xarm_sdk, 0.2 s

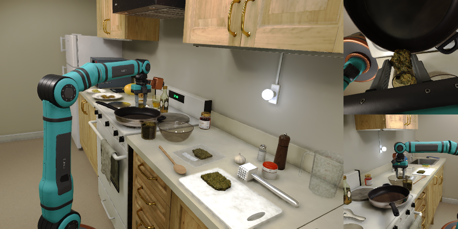R 629 149 1073, 0 -1 -100, 98 -18 0, 41. Camera -278 -956 1442, 70 65 -28, 69 -72 6
arm.set_servo_cartesian([628.9, 149.5, 1072.7, 179.8, 0.4, 79.6])
arm.set_gripper_position(316)

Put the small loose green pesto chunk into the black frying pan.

arm.set_servo_cartesian([644.3, 216.0, 1064.3, 180.2, -0.2, 78.8])
arm.set_gripper_position(300)
